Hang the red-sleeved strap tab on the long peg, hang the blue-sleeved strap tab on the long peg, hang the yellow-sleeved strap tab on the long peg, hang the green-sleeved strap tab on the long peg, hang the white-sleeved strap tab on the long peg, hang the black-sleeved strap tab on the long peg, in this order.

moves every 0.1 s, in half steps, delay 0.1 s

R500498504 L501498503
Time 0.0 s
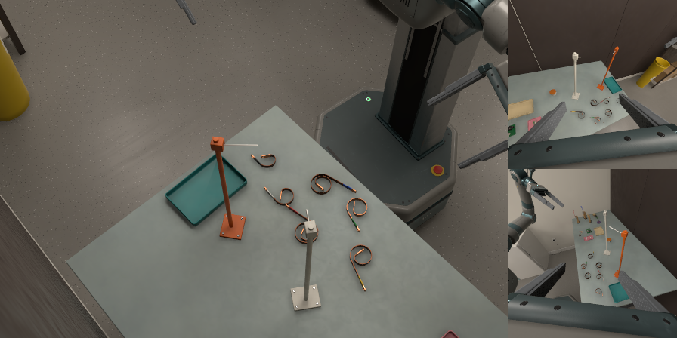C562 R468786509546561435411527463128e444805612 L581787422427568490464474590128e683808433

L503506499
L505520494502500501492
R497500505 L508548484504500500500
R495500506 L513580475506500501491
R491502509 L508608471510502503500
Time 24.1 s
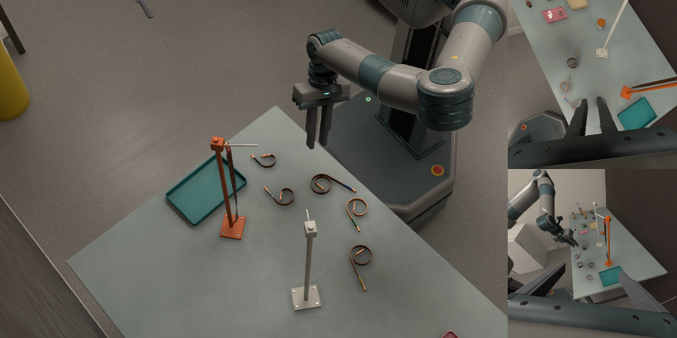C562 R440796523546561435411527463128e444808623 L522858460493593464409479465023e578763427

L556572504541478521500e636680426
L560576501541478521503e650656444
L557578502543478522500e653616463
L555578506543478522500
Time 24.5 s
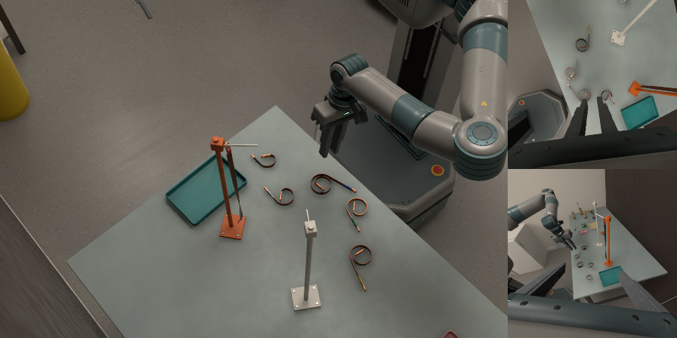C562 R440796523546561435411527463128e444808623 L531870461485598484416479450026e598788415

L551578506543478522500
L548582507543480522500
L545584505543480522500
L540586505543480522500
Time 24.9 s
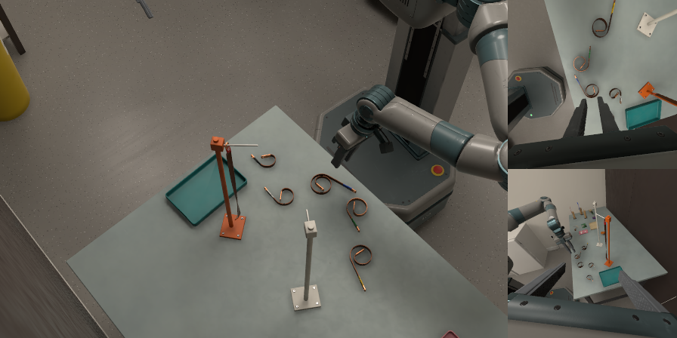C562 R440796523546561435411527463128e445808623 L539883462475597504425483436026e622801413

L534586504543478522500
L529588504543478522500
L523586503541478521500
L519580503539482520500
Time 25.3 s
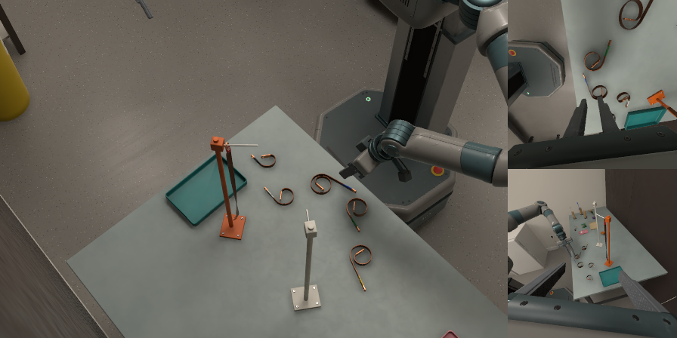C562 R440796523546561435411527463128e445808623 L544897463462590523435492425026e642809415

L513568502532484516500e530520511
L507552499521488511500
L503536499512492506500
hold
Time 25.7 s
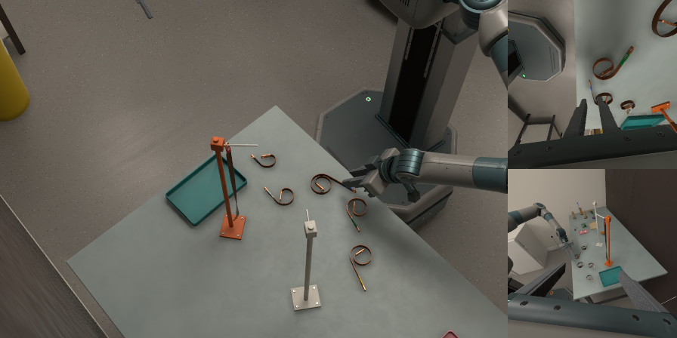C562 R440796523546561435411527463128e445808623 L546908463453582533441499419026e649813418

hold
hold
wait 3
L500498504
L497498505
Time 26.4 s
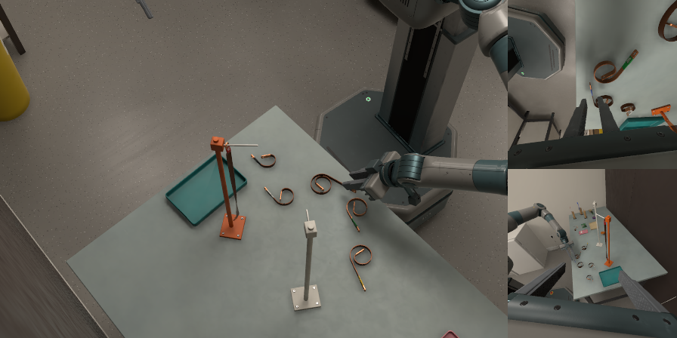C562 R440796523546561435411527463128e444808623 L546909462452581534442500418026e650814418

hold
hold
hold
hold
L504516500499500502488
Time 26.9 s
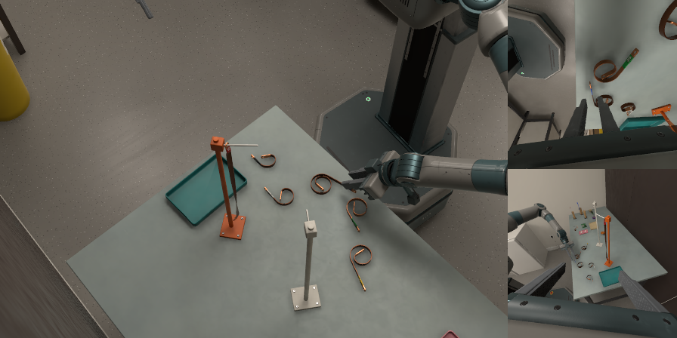C562 R440796523546561435411527463128e444808623 L545909463452581534442500418026e649814418

L505530498
L505542498
L503542499
L502532501
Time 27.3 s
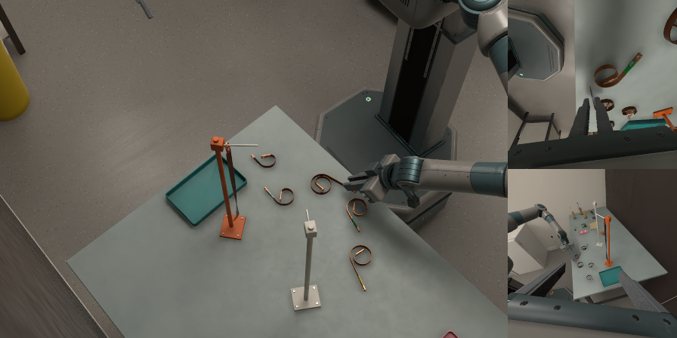C562 R440796523546561435411527463128e444808623 L546914463451580534442500418014e649815418

L500522500
hold
L501504503
hold
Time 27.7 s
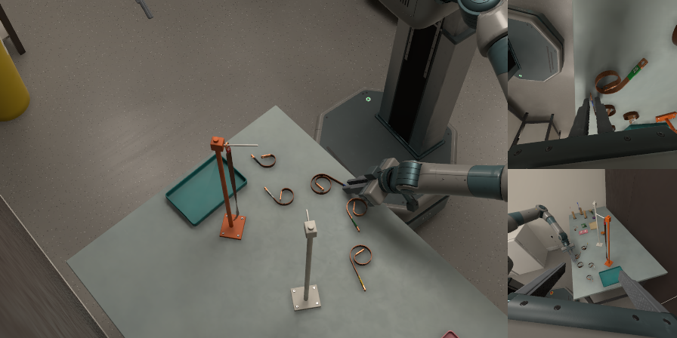C562 R440796523546561435411527463128e444808623 L546918462451580534442500418014e647818418

L502500501500500500486
hold
L502498501
hold
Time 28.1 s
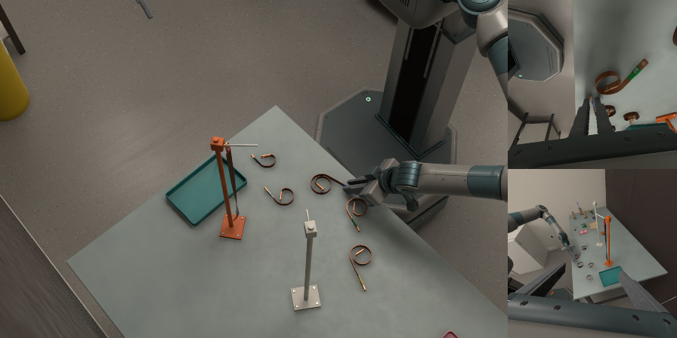C562 R440796523546561435411527463128e444808623 L546918462451580534442500418014e647818418

hold
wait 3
L498474504
L496448507498502499500
L493414510488510494500e495464493
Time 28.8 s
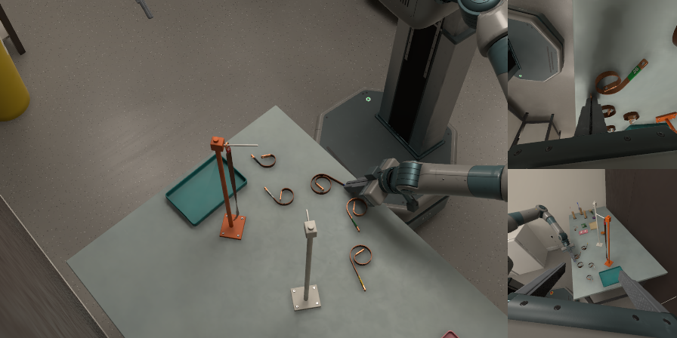C562 R440796523546561435411527463128e444808623 L546917462451580534442500418002e647817418

L493392514478520486500
L493376514469528482500
L493370514465532480500
L493368514463532479500
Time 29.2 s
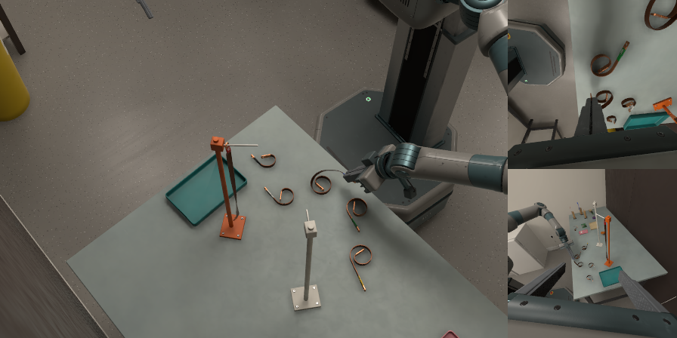C562 R440796523546561435411527463128e444808623 L545903464458586530436496423002e646811417

L495366515464532477500e412440480
L495366515464532477500
L495366513464534477500
L495366513463534477500
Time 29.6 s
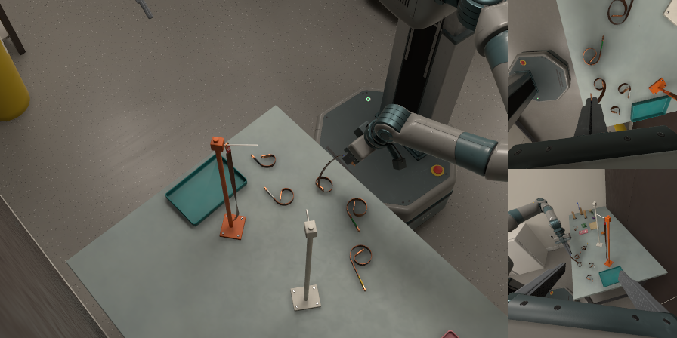C562 R440796523546561435411527463128e444809623 L543882466472594519423490437002e636803414

L495368511463534477500e380408497
L492368507463532477500e375400508
L486368502463532477500e380392515
L477370493463532477500
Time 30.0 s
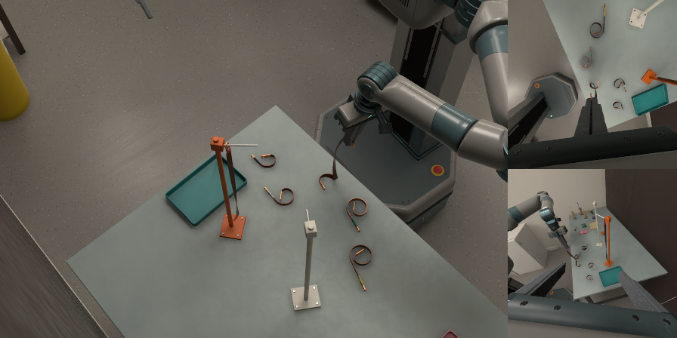C562 R440796523546561436411527463128e444808623 L542862467486599503412489454002e618790413

L469372482464532477500
L458376472464532477500
L452382462463532479500
L444392451463532479500e419404549
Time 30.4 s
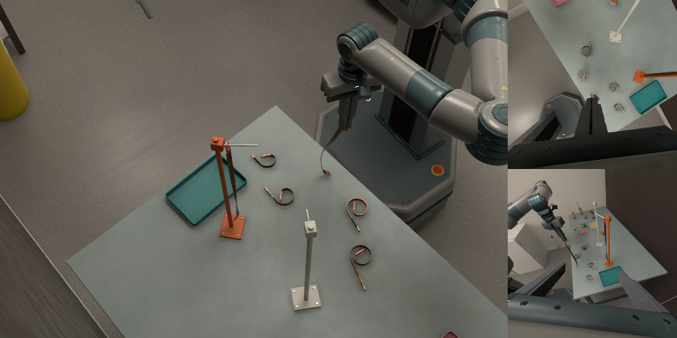C562 R440796523546561435411527463128e444808623 L537842464497599485404493471002e602774417

L435402442462532478500e430386559
L429412432462532478500e438382565
L424420425461532480500e443386572
L420428419463534481500e446410567
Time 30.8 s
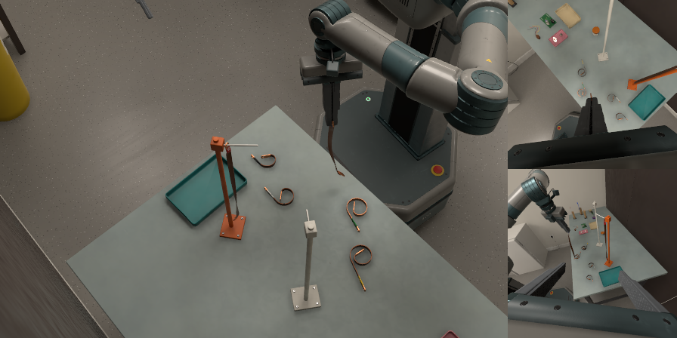C562 R440796523546561435411527463128e444808623 L527826456505594466401501489002e590757425

L416436413463534481500e445420569
L413442411463532481500e441442562
L411446414463532481500e438460556
L413454424466530483500e436482546
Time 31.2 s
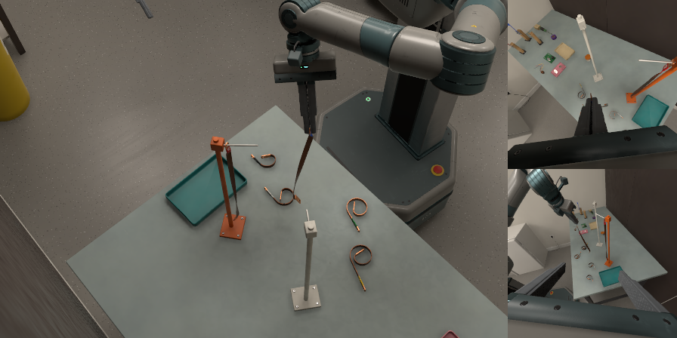C562 R440796523546561435411527463128e444808623 L514816443508585448401513506002e582743435

L417464438470528485500
L426478456476520490500
L435488474485514495500
L450498488
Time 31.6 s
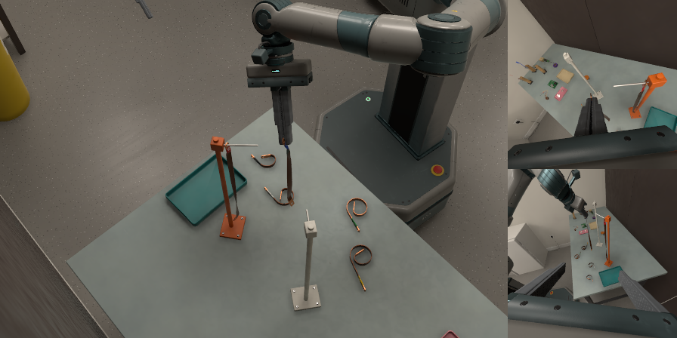C562 R440796523546561435411527463128e444808623 L501809432507574434404524517002e572741442

L465502498496504500500
hold
L493500501
hold
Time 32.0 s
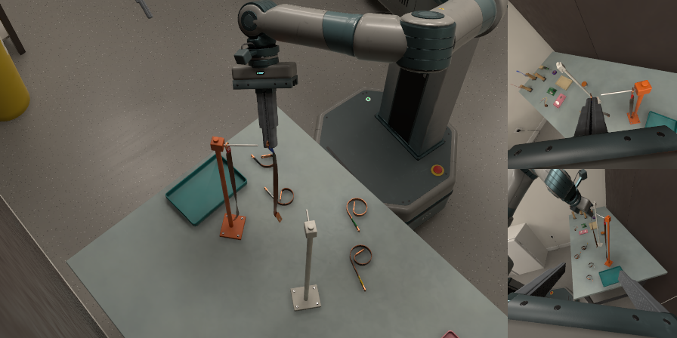C562 R440796523546561435411527463128e444808623 L494809431506572431405526519002e567742445

hold
hold
hold
hold
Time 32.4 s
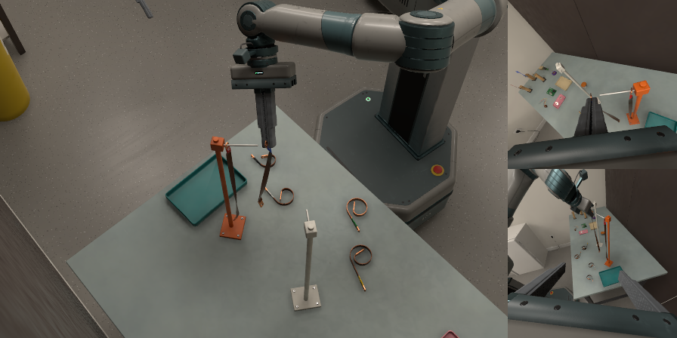C562 R440796523546561435411527463128e444808623 L493809431505572430405526519002e567742445

L505500498
L506500496
hold
L505498498
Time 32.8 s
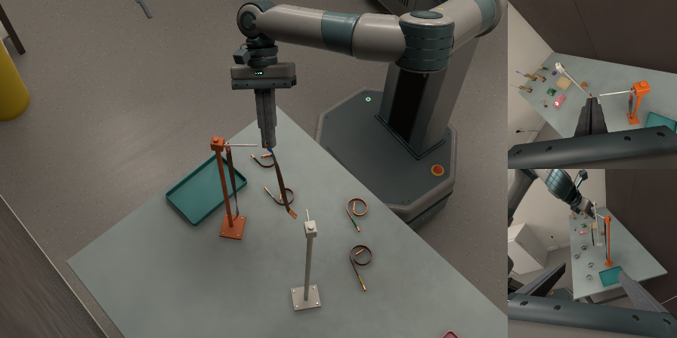C562 R440796523546561435411527463128e444808623 L493809431505572430405526519002e567742445

hold
hold
hold
hold
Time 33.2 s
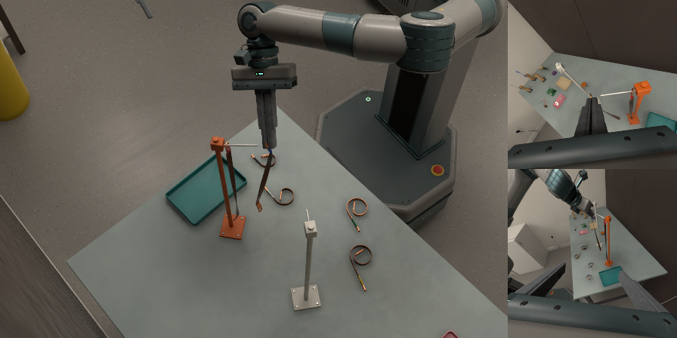C562 R440796523546561435411527463128e444808623 L494809430505572430405526519002e567742445

hold
hold
hold
hold
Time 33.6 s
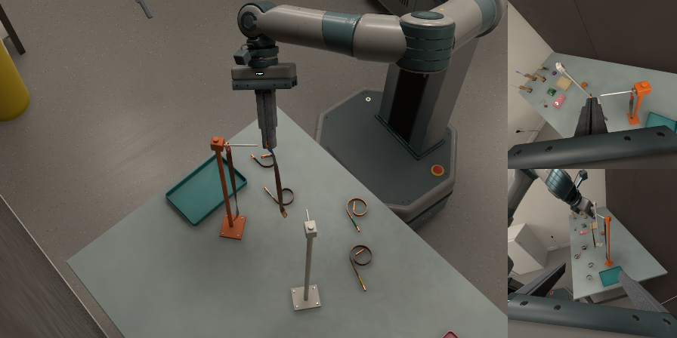C562 R440796523546561435411527463128e444808623 L494809430505572430405526519002e567742445

hold
L492502503
L482504504
L477506506
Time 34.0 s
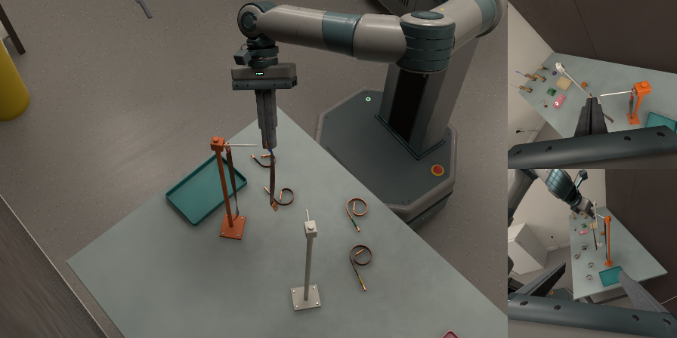C562 R440796523546561435411527463128e444808623 L494809430505572430405526519002e567742445

L477506506
L479506505
L479504505
L474506507
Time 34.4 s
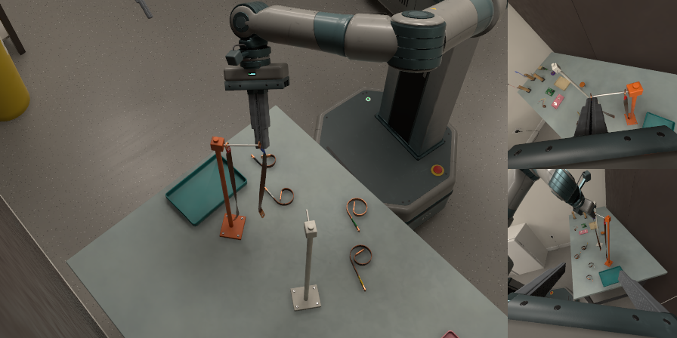C562 R440796523546561435411527463128e444808623 L489811431506572430405526519002e563743447

L464508509
L456512511
L452514511
L457512510
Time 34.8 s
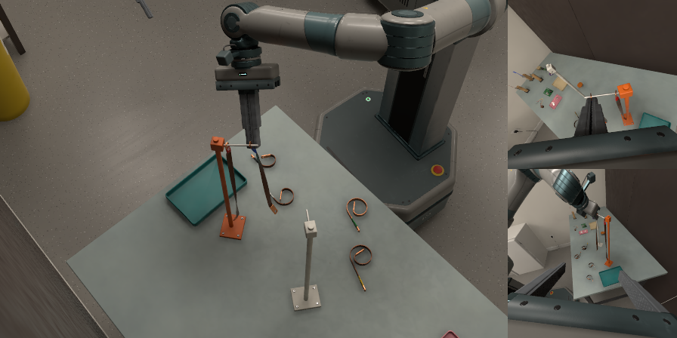C562 R440796523546561435411527463128e444808623 L484812432506572431405526519002e558745449

L468508506
L482506504
hold
hold
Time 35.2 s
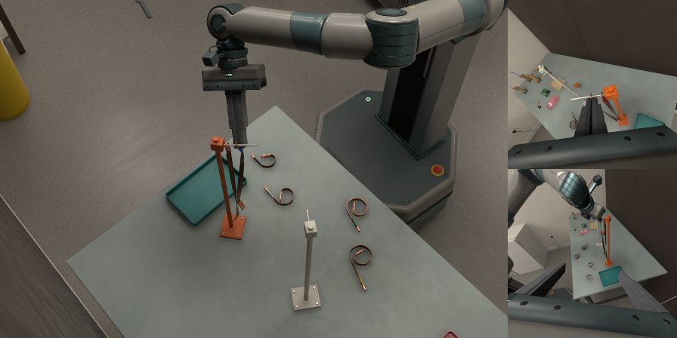C562 R440796524546561435411527463128e444808623 L477814434506572430405526519002e553748452

L503498499
hold
hold
hold
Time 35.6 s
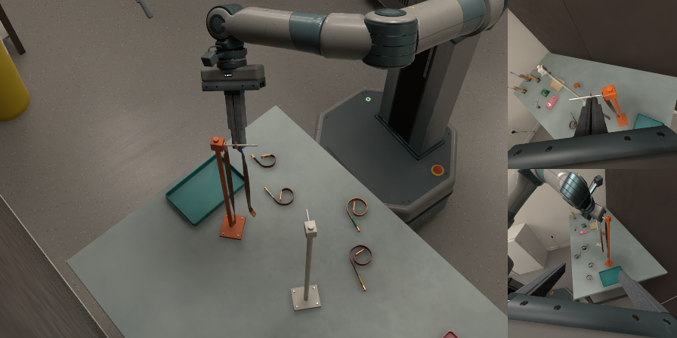C562 R440796523546561435411527463128e444808623 L477814434505572430405526519002e553748452

hold
hold
L504498500500500500510
L504498500500500500509
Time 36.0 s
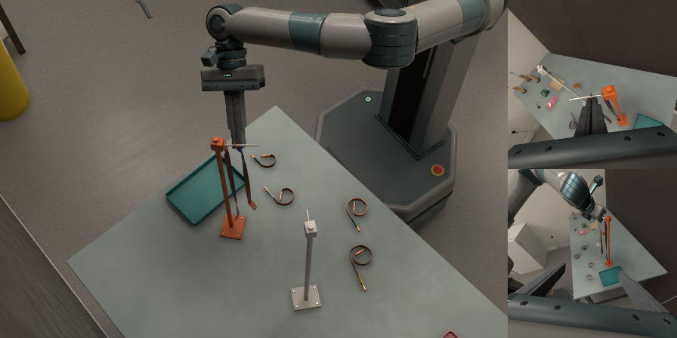C562 R440796523546561435411527463128e444808623 L477814434505572430405526519002e552748452

hold
hold
hold
hold
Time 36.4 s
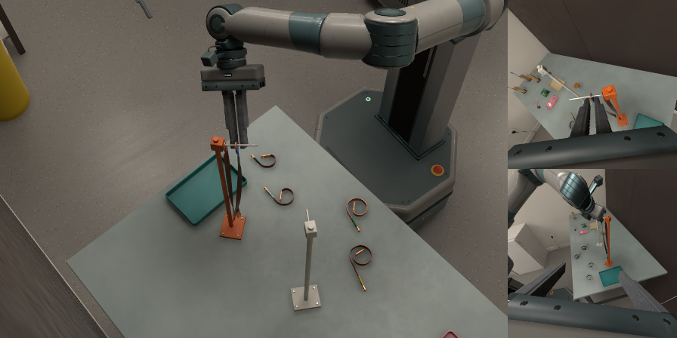C562 R440796523546561435411527463128e444808623 L477814434505572430405526519011e552748452

hold
L505494512
L515492523500500500503
L540504532501494503500
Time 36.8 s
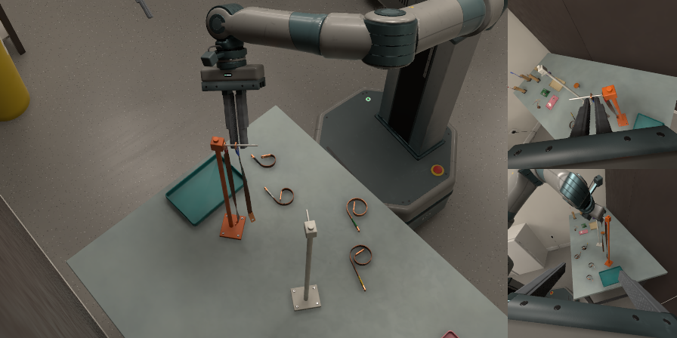C562 R440796523546561435411527463128e444808623 L477814434505572430405526519011e552748452

L571524527501486507503e522494482
L595550503501476512500
L606570477502470514503
L608582456503466517500
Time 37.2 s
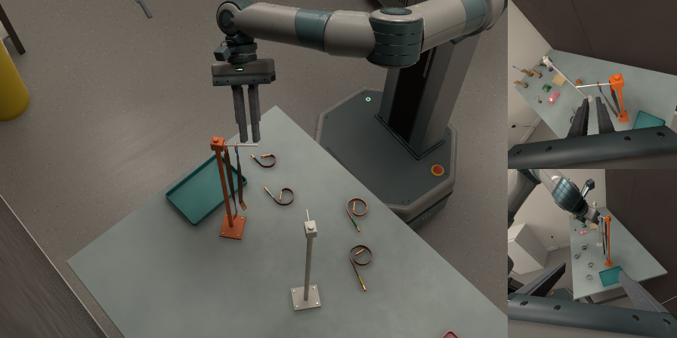C562 R440796524546561435411527463128e444808623 L485817438507572431404523514017e556746450

L605588443503462517504
L601590439503462517500
L597590437503462517500
L596592434503462517500e553552440
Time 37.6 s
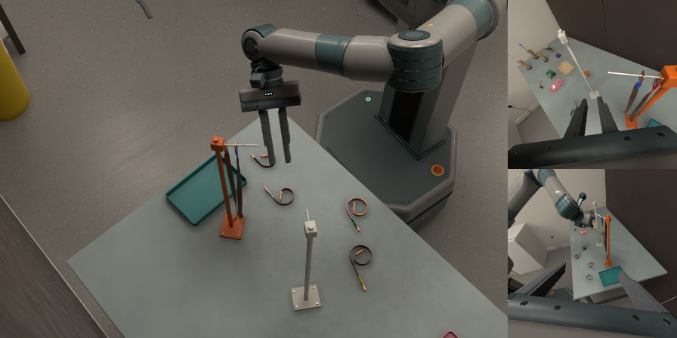C562 R440796523546561435411527463128e444808623 L501830431513573433401513495024e564752440

L593592431503462517500
L592594430501464516500
L589596431502468514503
L588596433501476512500
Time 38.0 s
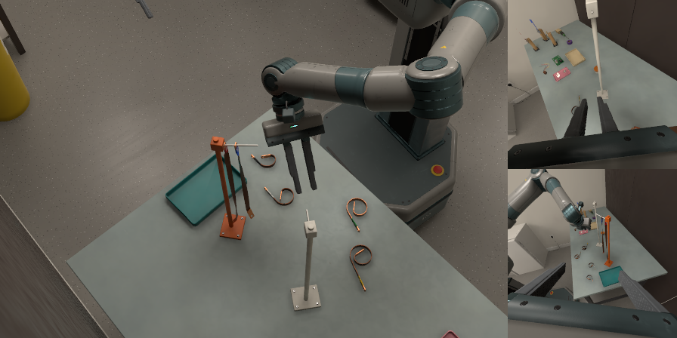C562 R440796523546561435411527463128e444808623 L515845420519575437403504475024e574760430

L585596433e567574449
L583598434e567580451
L581600433e567584456
L576604435e571598457
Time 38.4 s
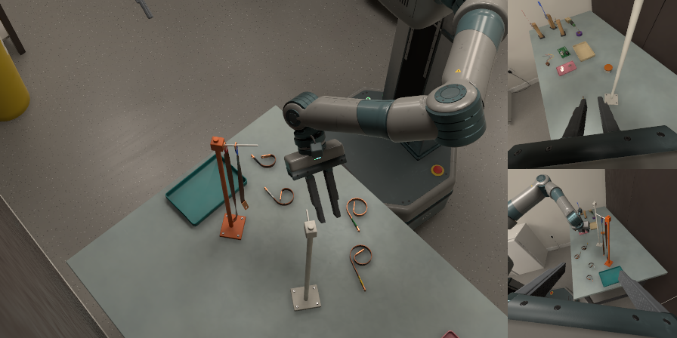C562 R440796523546561435411527463128e444808623 L529860409522577440406500465027e585771422

L575606437e567598465
L570610441e570610468
L567614444e558600478
L559620449e549602482
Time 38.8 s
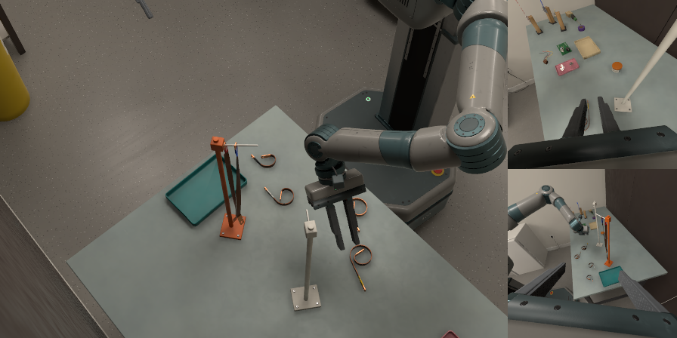C562 R440796523546561435411527463128e444808623 L540877399522577440406500465027e597785416

Re500498496 L549624456e536598491
L540620466
L530610477
L517586488
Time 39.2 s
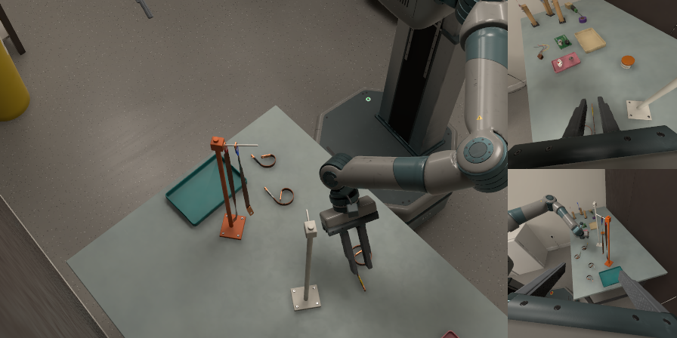C562 R440796523546561435411527463128e444808623 L549897392523577440406500465027e604801414

L509560496
L503534499
hold
hold
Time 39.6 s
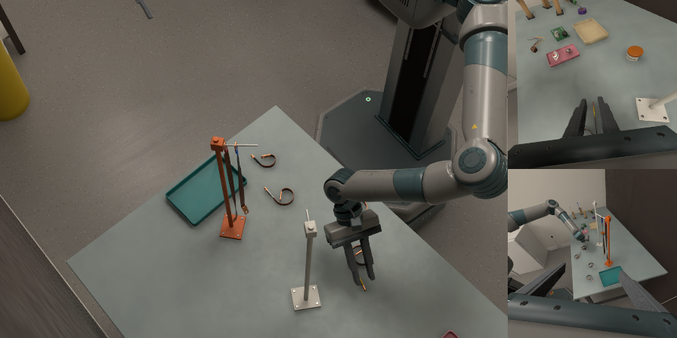C562 R440796523546561436411527463128e444808623 L551909390522577440406500465027e604808414

hold
hold
hold
L501498503
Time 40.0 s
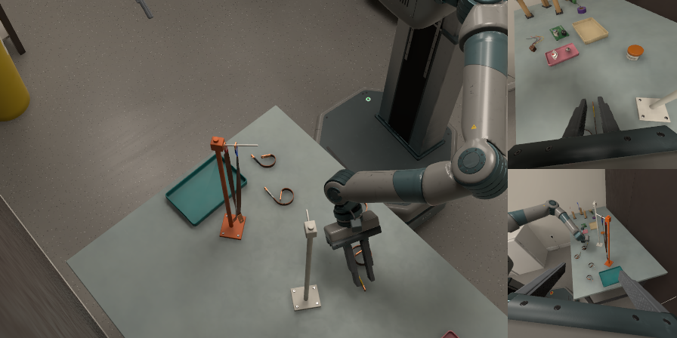C562 R440796523546561435411527463128e444808623 L551909390522577440406500465027e604808414

L500498504
hold
hold
hold
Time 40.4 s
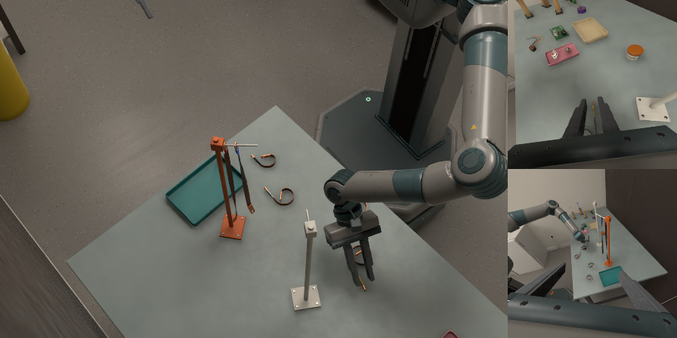C562 R440796523546561435411527463128e444808623 L550909390522577440406500465027e603808414

hold
hold
hold
hold
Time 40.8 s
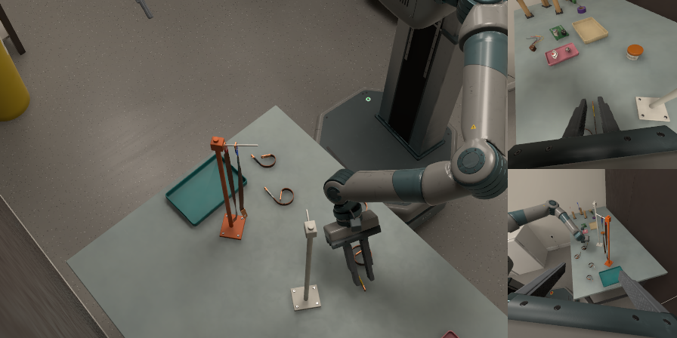C562 R440796523546561435411527463128e444808623 L550909390522577440406500465027e603808414

hold
hold
L502512501498500499487
L503528499
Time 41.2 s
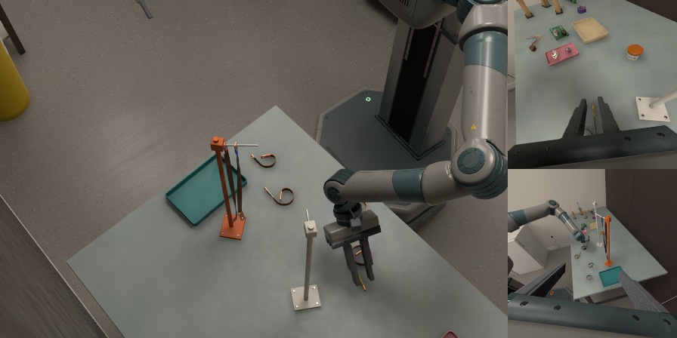C562 R440796523546561435411527463128e444808623 L550909390522577440406500465027e603808414

L503540499
L503540499
L503530499
L502522501
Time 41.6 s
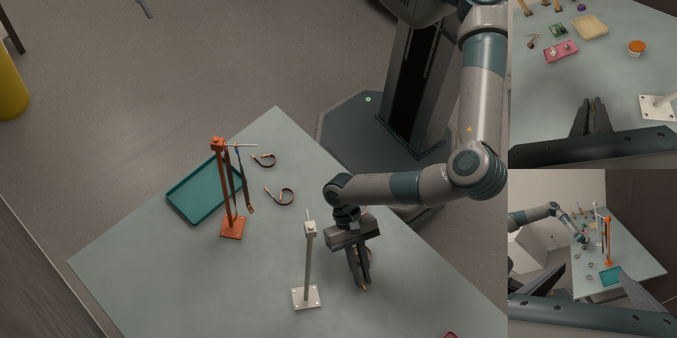C562 R440796523546561435411527463128e444808623 L551915390522576439406500465014e602812415

hold
hold
hold
L501498503500500500486
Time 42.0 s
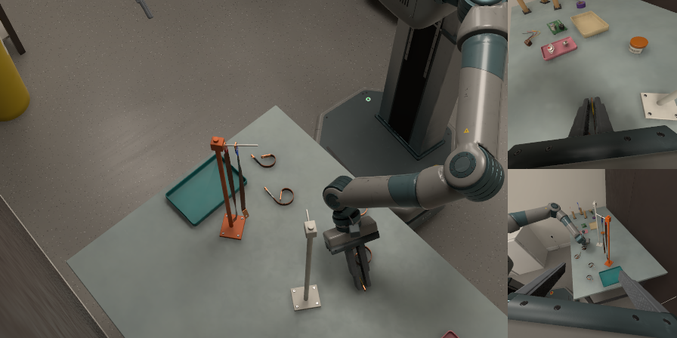C562 R440796523546561435411527463128e444808623 L551917390522576439406500465014e601813415

hold
hold
L502498501
hold
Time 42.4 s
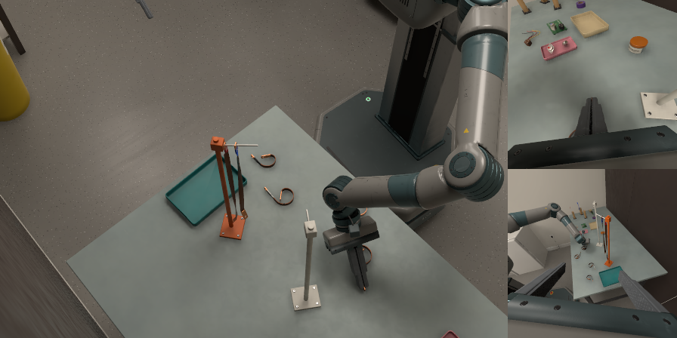C562 R440796523546561435411527463128e444808623 L551918390522576439406500465002e601813415

hold
L501476503e496484498
L501450507e500468496
L498410513
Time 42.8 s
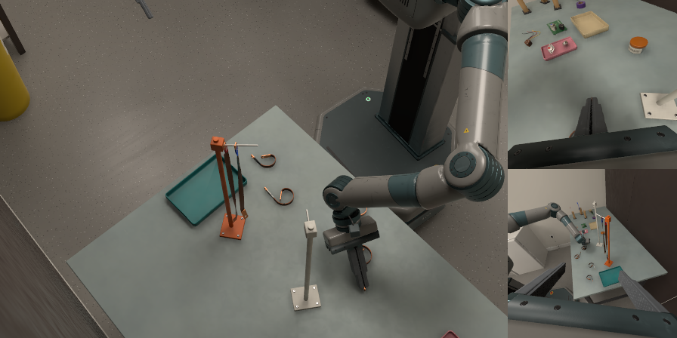C562 R440796523546561435411527463128e444808623 L551916390522576439406500465002e601813415

L497380514
L496358516
L496352516e522426493
L495350518e520426497
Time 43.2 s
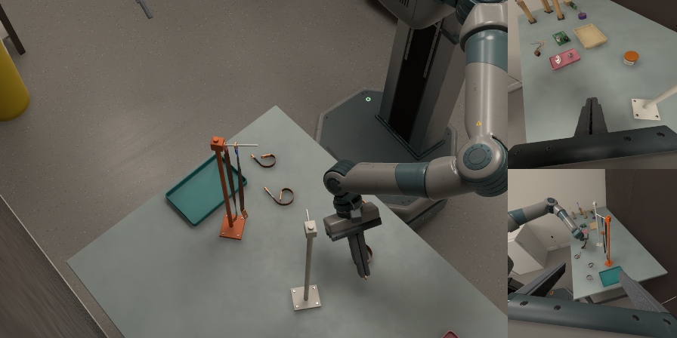C562 R440796523546561435411527463128e444808623 L550898392522576439406499466002e605804414

L495350518e516426499
L493350519e515428501
L490348520e504430504
L484350523499500497500e496428507
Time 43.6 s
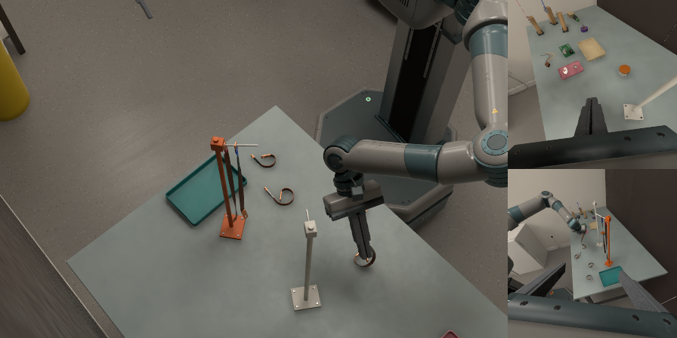C562 R440796523546561435411527463128e444808623 L549875395522576439406499466002e609792413

L478354529497502496500
L468358536488510494500
L460364540477520488500e442422522
L448370545469526486500e421408532
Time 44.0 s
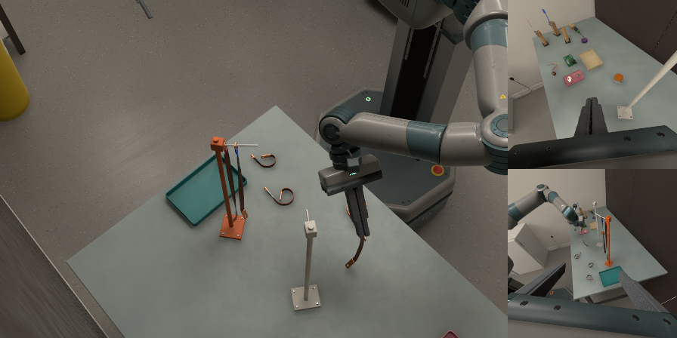C562 R440796523546561435411527463128e444808623 L545853399521574437405500468002e609781414

L438376552463530484500e406392544
L429384556463532484500e395392557
L423390559463532484500e393398565
L415400562463532484500e386398579
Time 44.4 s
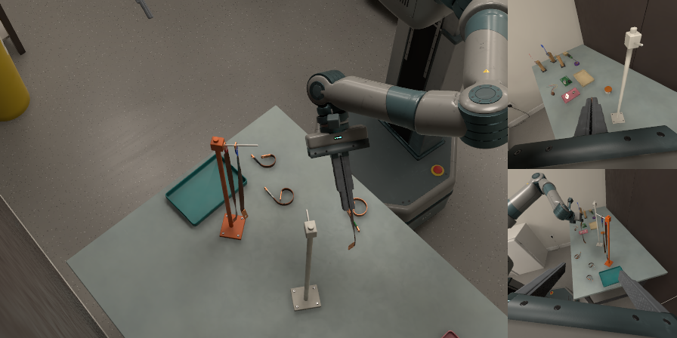C562 R440796523546561436411527463128e444808623 L534834407515559421401504484002e596766420

L409406564463532484500e385412585
L406414567463532484500e388422589
L402418569463532484500e393420600
L399422567465534485500e400430604
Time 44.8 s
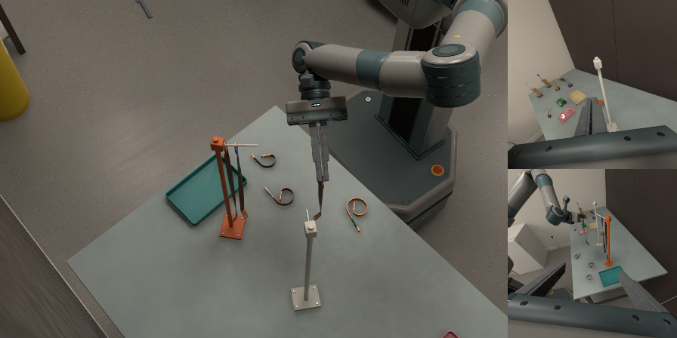C562 R440796523546561435411527463128e444808623 L520819416505541409401512500002e579751432

L399428566465532485500e409444600
L405438559469530486500e421466585
L411448551472526488500
L424466540479520492500
